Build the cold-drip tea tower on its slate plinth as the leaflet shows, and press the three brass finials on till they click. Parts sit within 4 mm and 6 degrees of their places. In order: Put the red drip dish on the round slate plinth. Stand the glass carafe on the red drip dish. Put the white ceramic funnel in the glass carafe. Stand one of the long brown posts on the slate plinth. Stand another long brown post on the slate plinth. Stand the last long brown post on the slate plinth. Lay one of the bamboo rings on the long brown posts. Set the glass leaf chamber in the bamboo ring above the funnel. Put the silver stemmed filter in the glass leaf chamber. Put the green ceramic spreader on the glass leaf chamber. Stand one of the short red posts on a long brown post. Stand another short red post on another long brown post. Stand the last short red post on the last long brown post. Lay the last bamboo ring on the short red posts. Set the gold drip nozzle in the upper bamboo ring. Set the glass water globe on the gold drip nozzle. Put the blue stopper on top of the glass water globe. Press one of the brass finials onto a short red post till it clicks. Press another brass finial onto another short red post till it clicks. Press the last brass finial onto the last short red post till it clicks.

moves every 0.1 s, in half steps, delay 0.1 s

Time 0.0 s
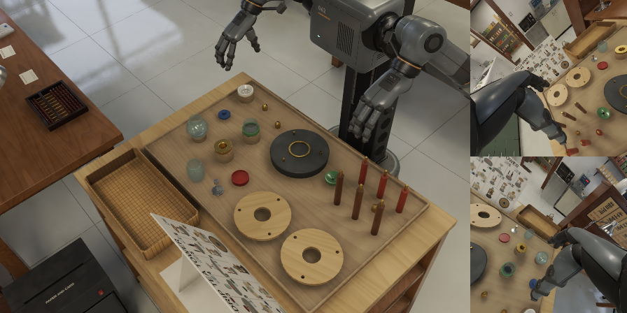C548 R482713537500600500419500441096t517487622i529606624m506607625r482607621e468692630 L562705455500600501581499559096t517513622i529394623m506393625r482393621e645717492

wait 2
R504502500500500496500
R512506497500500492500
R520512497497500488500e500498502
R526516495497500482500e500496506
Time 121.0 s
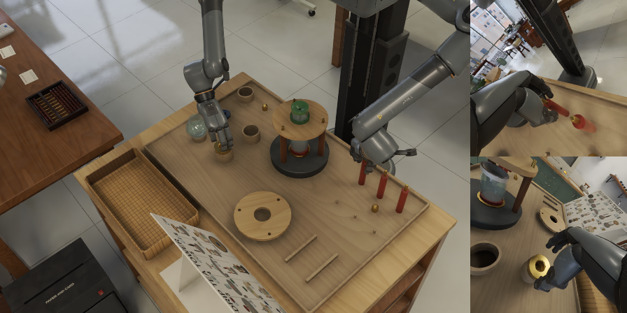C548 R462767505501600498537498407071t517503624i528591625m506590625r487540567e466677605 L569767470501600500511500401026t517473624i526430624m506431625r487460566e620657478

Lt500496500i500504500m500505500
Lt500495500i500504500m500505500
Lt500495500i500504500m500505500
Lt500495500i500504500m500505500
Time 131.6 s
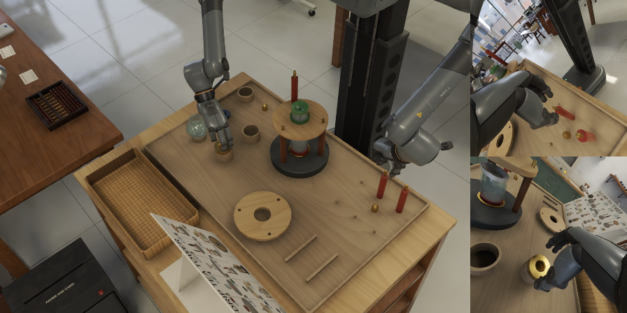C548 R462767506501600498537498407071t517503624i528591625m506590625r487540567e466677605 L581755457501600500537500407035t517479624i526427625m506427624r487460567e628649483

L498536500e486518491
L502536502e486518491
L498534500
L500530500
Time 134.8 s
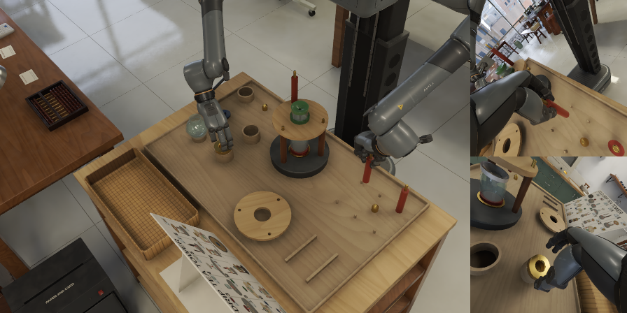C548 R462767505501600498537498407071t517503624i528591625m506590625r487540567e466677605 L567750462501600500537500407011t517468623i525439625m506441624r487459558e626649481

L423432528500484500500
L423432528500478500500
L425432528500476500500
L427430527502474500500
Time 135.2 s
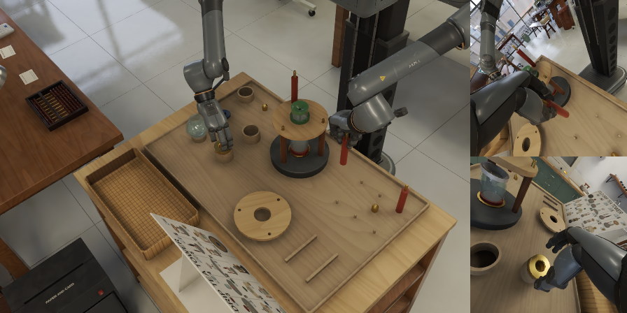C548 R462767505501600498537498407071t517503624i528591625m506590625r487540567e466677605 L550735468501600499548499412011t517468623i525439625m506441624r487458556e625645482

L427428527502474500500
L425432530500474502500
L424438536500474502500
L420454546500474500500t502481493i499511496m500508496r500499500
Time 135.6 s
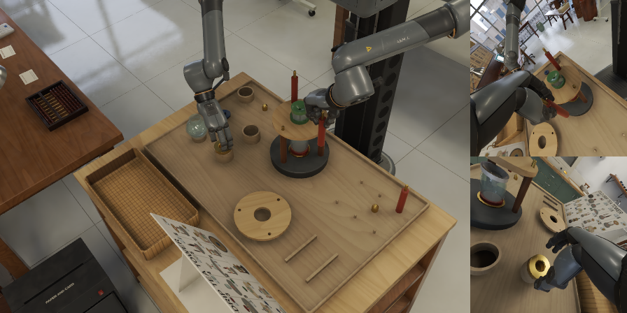C548 R462767505501600498537498407071t517503624i528591625m506590625r487540567e466677605 L532719475501600500566499425011t517468623i525439625m506441624r487458556e623643482

L418472554500474500500e469500487
L421490556500478502500t503480493m500509496
L428502553500482502500t503478492i499513496m500510495
L448510538t504476490i499514495m500511494
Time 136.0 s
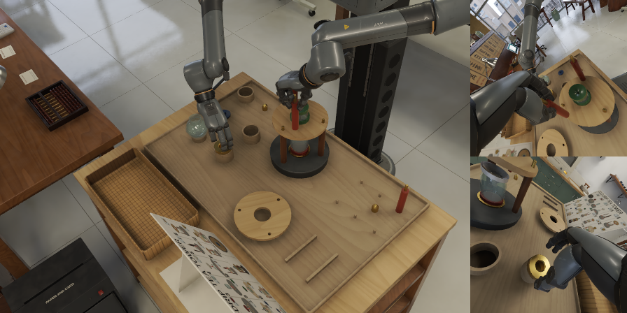C548 R462767506501600498537498407071t517503624i528591625m506590625r487540567e466677605 L516715485501600500577499436011t516467623i525439624m506441624r486457556e618644479

L467510524
L486508511t503479492i499512495m500509495
Lt503483495i499510497m500507497
hold
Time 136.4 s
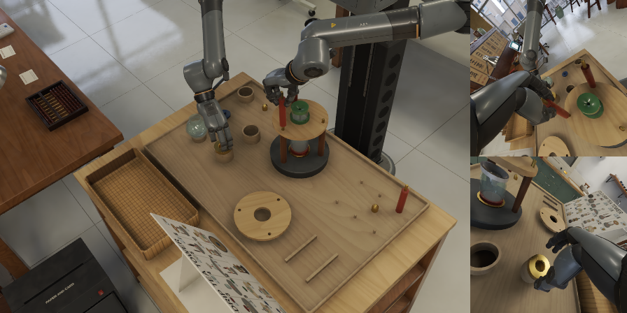C548 R462767505501600498537498407071t517503624i528591625m506590625r487540567e466677605 L510717490501600500578499438011t517467623i525439624m506441624r486457556e612646477

hold
hold
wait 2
L500502500502500500500
L500504500506500500500
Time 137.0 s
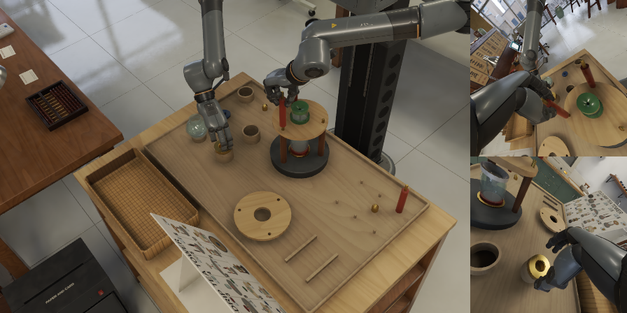C548 R462767505501600498537498407071t517503624i528591625m506590625r487540567e466677605 L510717490501600500578500438011t517467623i525439625m506441624r486457556e612646477

L500506498506500500500
L500506498504500500500
L500504500
hold
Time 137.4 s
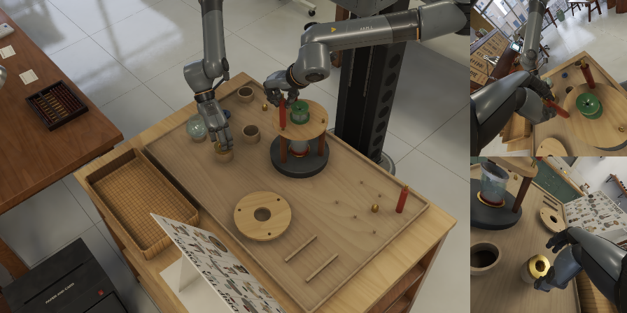C548 R462767505501600498537498407071t517503624i528591625m506590625r487540567e466677605 L510718489501600504578502438011t517467623i525439625m506441624r486457556e612647477

hold
hold
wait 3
L500504500
L500510502
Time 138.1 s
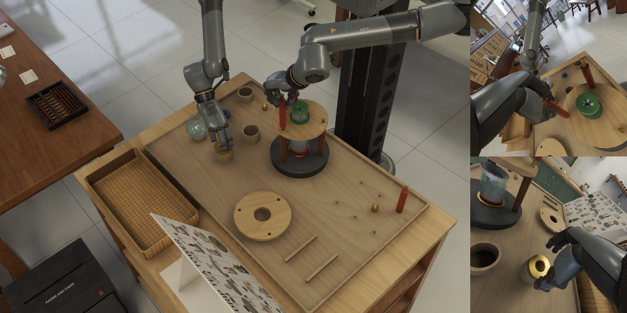C548 R462767505501600498537498407071t517503624i528591625m506590625r487540567e466677605 L510719489501600504578502438011t517467623i525439625m506441624r486457556e612647477

L500512502
L500514500
L500514500
L500514500
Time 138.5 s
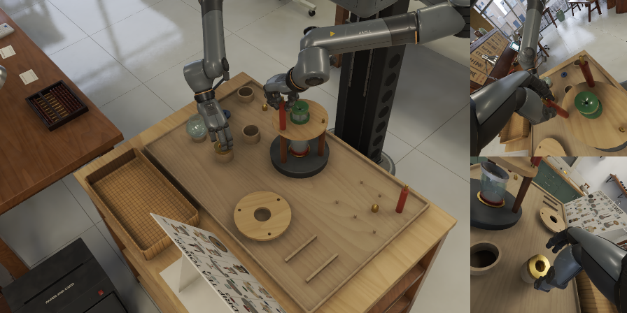C548 R462767505501600498537498407071t517503624i528591625m506590625r487540567e466677605 L510722490501600504578502438011t517467623i525439625m506441624r486457556e611648476

hold
L502502500
hold
hold
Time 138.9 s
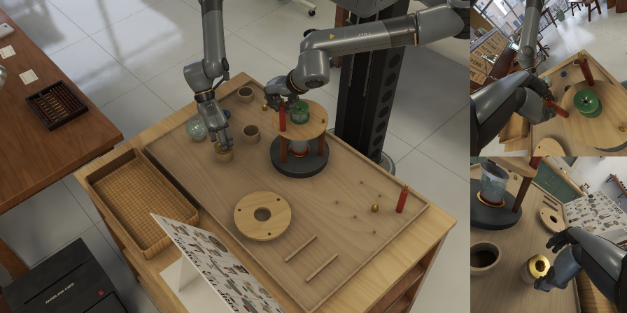C548 R462767505501600498537498407071t517503624i528591625m506590625r487540567e466677605 L510723490501600504578502438011t517467623i525439625m506441624r486457556e611648476

hold
Lt501491497i500506498m500504498
Lt500501500i500501500m500501500
Li500499500m500499500
Lt500501500i500498500m500498500
Lt500501500i500497500m500497500
Lt500502500i500497500m500497500
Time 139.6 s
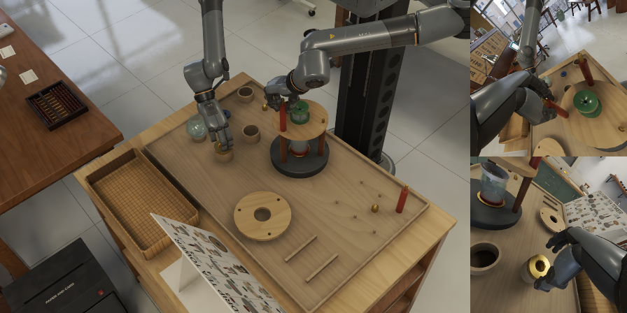C548 R462767506501600498537498407071t517503624i528591625m506590625r487540567e466677605 L510723490501600504578502438015t517470624i525437625m506440624r486457556e611648476

Lt500508500i501492500m500491500r500501504
Lt500509500i501491500m500490500r500501505
Li501493500r500501505
Li500497500r500501505
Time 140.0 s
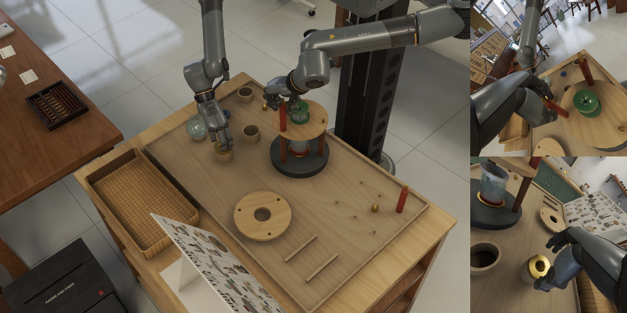C548 R462767505501600498537498407071t517503624i528591625m506590625r487540567e466677605 L510723490501600504578502438028t517476624i526430625m506432624r487458559e611649476

Lr500501505
Lr500501504
L500486500
L500464502r500500501
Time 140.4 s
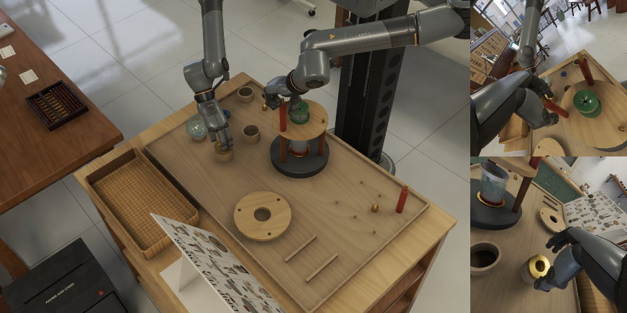C548 R462767505501600498537498407071t517503624i528591625m506590625r487540567e466677605 L510723490501600504578502438035t516479624i526427625m506428624r487459565e611649476

L500446502r500500501
L500440502
L506446498
L514458491
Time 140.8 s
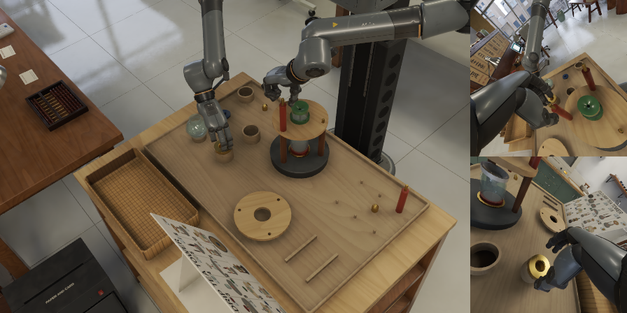C548 R462767506501600498537498407071t517503624i528591625m506590625r487540567e466677605 L510711490501600504578502438035t516479624i526427625m506428624r487460567e614645478

L533466480
L559466469
L580478462
L592500462
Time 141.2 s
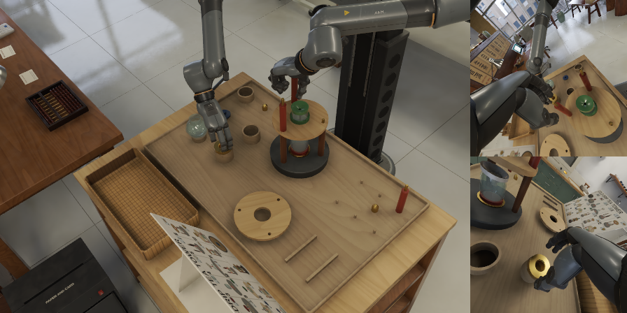C548 R462767505501600498537498407071t517503624i528591625m506590625r487540567e466677605 L517704486501600504578502438035t516479624i526427625m506428624r487460567e620642481

L592522462500504498500
L588538462500508498500
L582550460500510498500
L580556458498510500500
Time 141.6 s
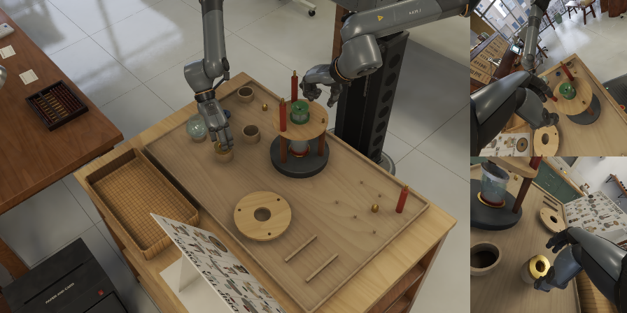C548 R463767506501600498537498407071t517503624i528591625m506590625r487540567e466677605 L537708478501600504577502436035t516479624i526427625m506428624r487460567e632637488

L578556458498510500500
L576556456498510498500
L576556456498512498500
L576558456498512500500
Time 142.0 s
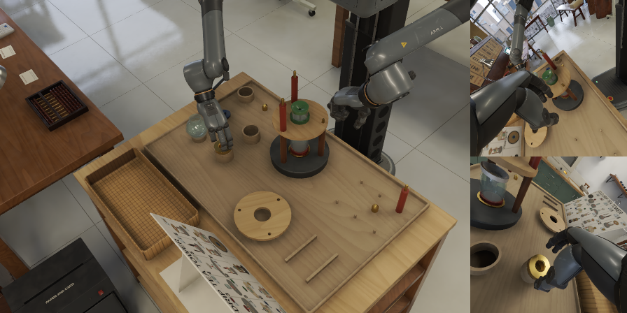C548 R462767506501600498537498407071t517503624i528591625m506590625r487540567e466677605 L557722467501600502571501429035t516479624i526427625m506428624r487460567e635636491

L574558453498510500500
L574558453498510500500
L572558453498510500500
L574558451498510498500
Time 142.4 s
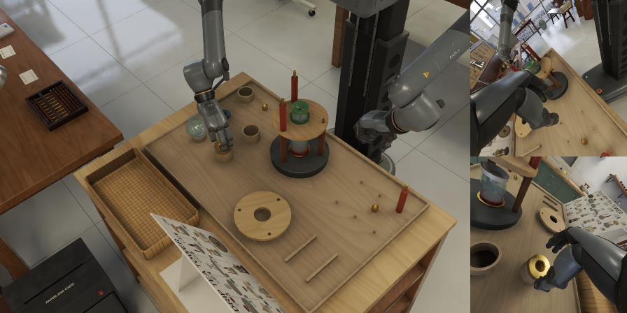C548 R462767505501600498537498407071t517503624i528591625m506590625r487540567e466677605 L571732458500600501566501425035t516479624i526427625m506428624r487460567e635638490

L572556449498510498500
L566554451498508500500
L554546459
L539534472
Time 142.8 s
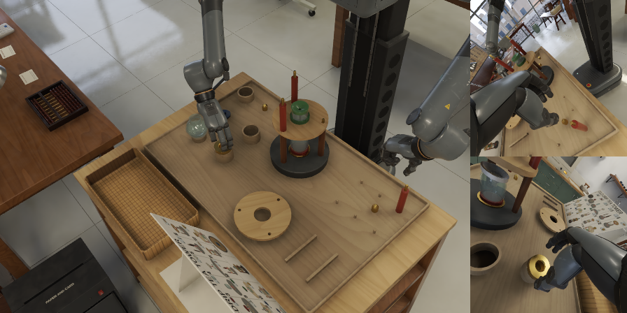C548 R462767505501600498537498407071t517503624i528591625m506590625r487540567e466677605 L588746446501600500560500420035t516479624i526427625m506428624r487460567e631645485

L523520485
L508508496e490500494
Le494498496
hold
